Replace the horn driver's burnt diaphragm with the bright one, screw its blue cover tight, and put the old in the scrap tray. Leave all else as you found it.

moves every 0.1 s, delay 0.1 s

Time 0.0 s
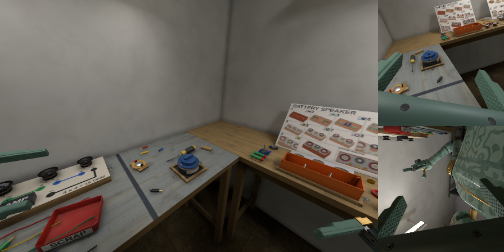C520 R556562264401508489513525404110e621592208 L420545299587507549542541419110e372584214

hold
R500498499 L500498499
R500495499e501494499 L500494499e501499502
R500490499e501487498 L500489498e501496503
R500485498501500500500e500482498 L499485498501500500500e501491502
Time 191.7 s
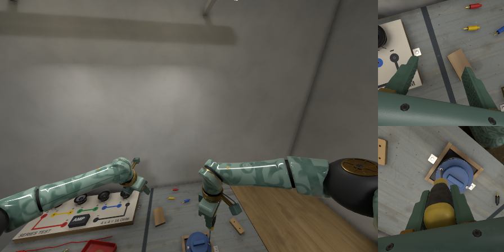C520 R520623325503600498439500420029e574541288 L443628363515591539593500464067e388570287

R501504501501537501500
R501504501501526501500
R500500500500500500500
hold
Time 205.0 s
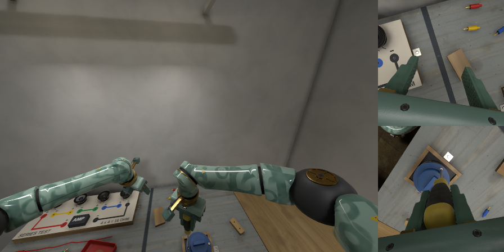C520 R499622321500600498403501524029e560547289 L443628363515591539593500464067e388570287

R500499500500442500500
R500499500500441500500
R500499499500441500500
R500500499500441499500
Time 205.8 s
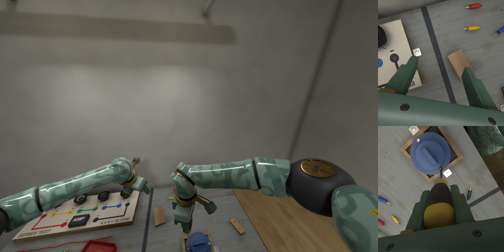C520 R499622320503600500485500401029e557542289 L443628363515591539593500464067e388570287

R500499500500441499500
R500500499500441499500
R500500499500441499500
R501499500499441499500
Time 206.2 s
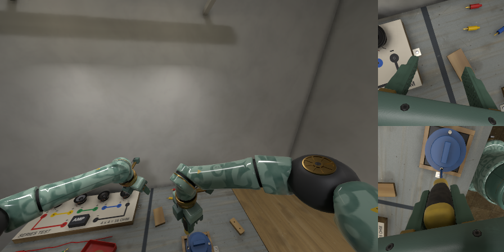C520 R499622320502600502567500426029e557539289 L443628363515591539593500464067e388570287

R501499500500441499500
R500500500500441500500
R500502499499448499500
R500502500500490500500
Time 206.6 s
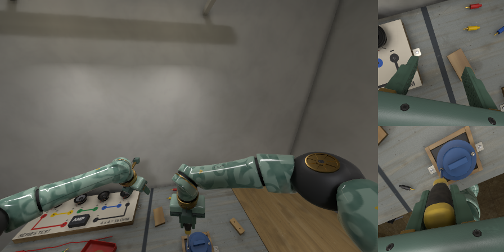C520 R499622320500600503599500512029e557538289 L443628363515591539593500464067e387570287

R500502499501534500500
R500503500501556501500
R500503500500560501500
R500502500500561501500
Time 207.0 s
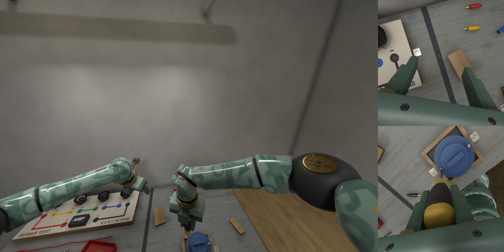C520 R499622321502600502586500448029e557539289 L443628363515591539593500464067e388570287

R499502499501560501500
R499502500501560501500e500509501
R500502500501560501500
R500502500500560502500
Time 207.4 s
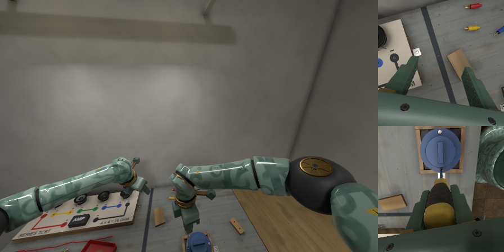C520 R499622320503600501514500401029e556541289 L443628363515591539593500464067e388570287

R500502500501561501500
R500502500501561501500
R500502500501561501500
R500502501501560501500
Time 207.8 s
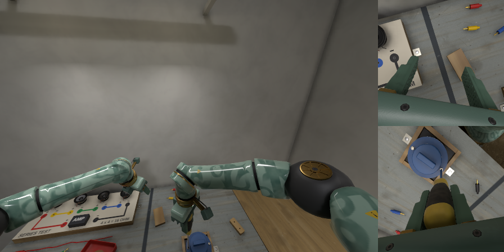C520 R499622321503600499432501427029e557543289 L443628363515591539593500464067e388570287

R500502501501560501500
R500502500501560501500
R500502500501560501500
R501502500501560501500
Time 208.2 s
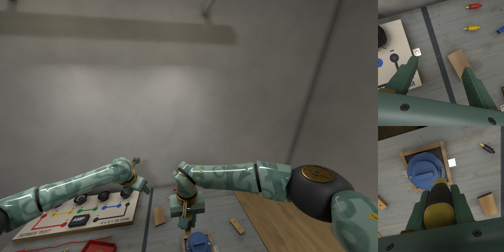C520 R499623321501600498400501507029e559546289 L443628363515591539593500464067e388570287

R501502500501560501500
R501502500501560501500e507513500
R500502500500560501500
R501502500500560501500
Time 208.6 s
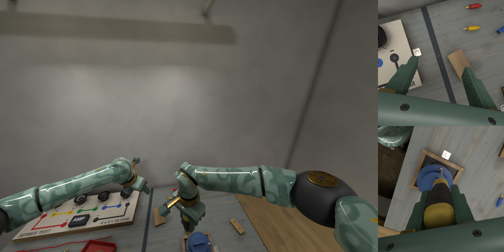C520 R499623321499600499434500575029e561549289 L443628363515591539593500464067e388570287

R500502500501560501500
R500502499501561501500
R500502500500556501500
R501502500500535501500
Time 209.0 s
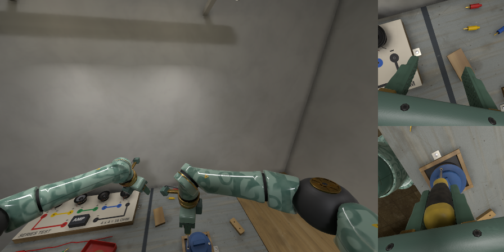C520 R499623321498600501516499599029e563553289 L443628363515591539593500464067e388570287

R500502500500513501500
R500502500500503500500
hold
hold
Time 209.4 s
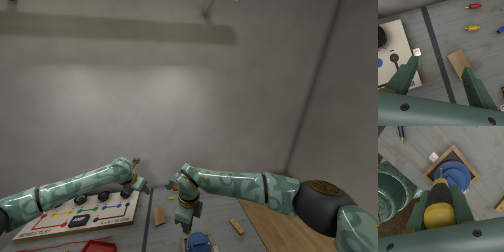C520 R499623321498600501536500593029e564555289 L443628363515591539593500464067e388570287

R501499499
R501498499500496500500
R500497500500476500500
R500498500500454499500
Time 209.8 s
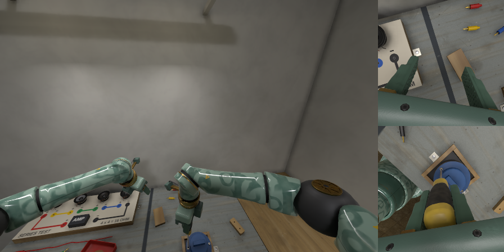C520 R499622320498600501529500596029e564554289 L443628363515591539593500464067e388570287

R500498500500443499500
R500499500500441500500
R500499500500441500500
R500499500500441499500
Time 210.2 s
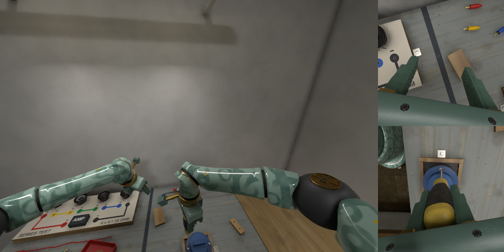C520 R499622321498600499448500585029e563550289 L443628363515591539593500464067e388570287

R499499499500441499500
R499500499500441499500
R500499500500442499500
R500499500499442500500
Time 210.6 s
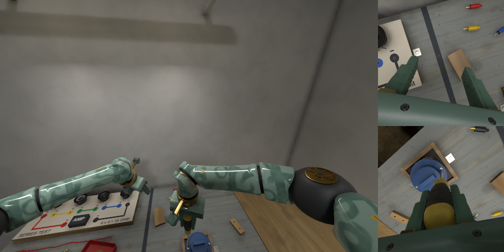C520 R499622321500600498401501514029e560547289 L443628363515591539593500464067e388570287

R500499500500441500500
R500499499500440500500
R500499499500440499500
R499499499500440499500
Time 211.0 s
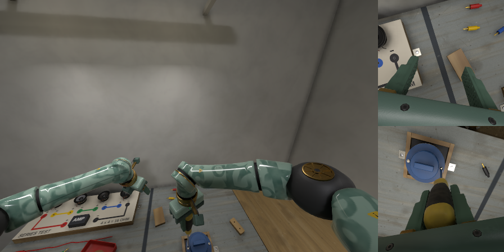C520 R499622321502600498427500432029e558544289 L443628363515591539593500464067e388570287

R500499499500441499500
R500500499499441500500
R501499499499442500500
R501499499500442499500
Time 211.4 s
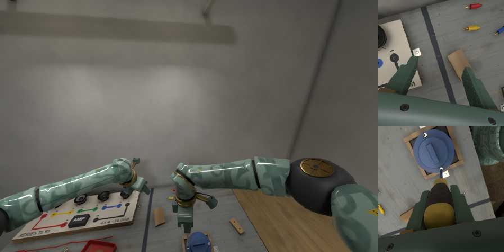C520 R499622320503600500508500400029e557541289 L443628363515591539593500464067e388570287

R500499499500441499500
R500499499499441499500
R501499500499440500500
R501500500500442500500
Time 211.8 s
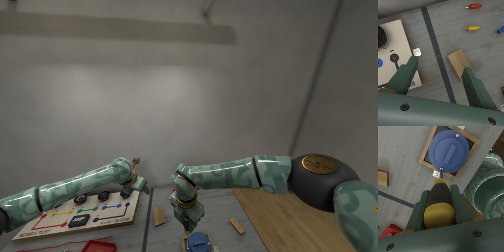C520 R499622320502600502582500443029e557539289 L443628363515591539593500464067e388570287

R500501500500441500500
R500501499500449499500
R500502500500490499500
R500502500500535500500
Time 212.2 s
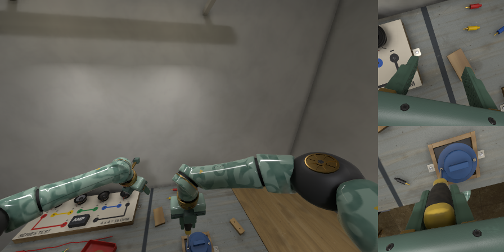C520 R499622320500600503599500514029e558538289 L443628363515591539593500464067e388570287

R500502500501556501500
R500502499501559501500
R500501500501560501500
R500501500500561501500e500509501
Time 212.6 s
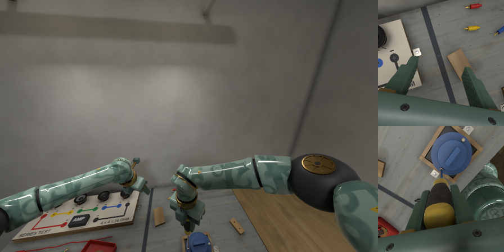C520 R499623320502600502572500431029e557539289 L443628363515591539593500464067e388570287

R500501500500560501500
R500501500501560501500
R500501500501560501500
R500501500500560501500
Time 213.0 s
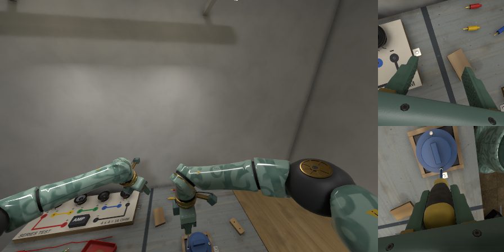C520 R499623321503600500492500400029e557542289 L443628363515591539593500464067e388570287

R500501500500560501500
R500501500501560501500
R500501500501559501500
R500501500501561501500
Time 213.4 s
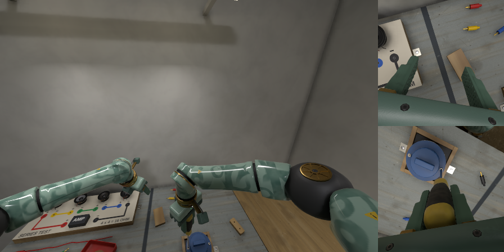C520 R499623321502600498417500444029e558545289 L443628363515591539593500464067e388570287

R500501500500560501500
R500501500500560501500
R500501500501560501500
R500502500501559501500
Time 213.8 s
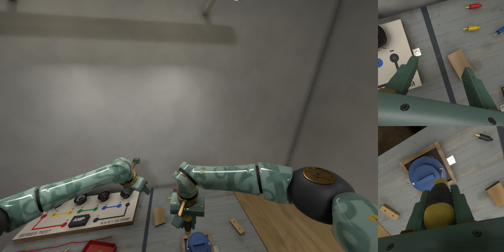C520 R499623321500600498404500529029e560547289 L443628363515591539593500464067e388570287

R500502500500560501500
R500502500500560501500
R501502500500560501500e506513500
R501502500500560501500
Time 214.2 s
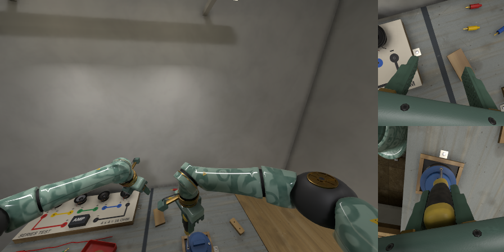C520 R499623321498600499452500588029e561550289 L443628363515591539593500464067e388570287

R501502499501560501500
R500502499501557500500
R500502500500536500500
hold
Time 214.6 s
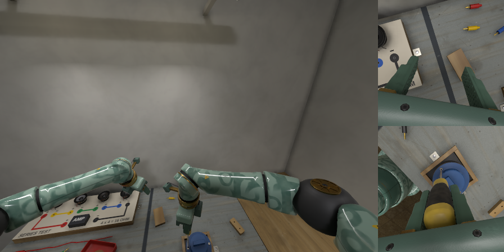C520 R499623321498600501535499594029e563554289 L443628363515591539593500464067e388570287

hold
hold
R501499500
R501498500500496500500
R500497500500476500500
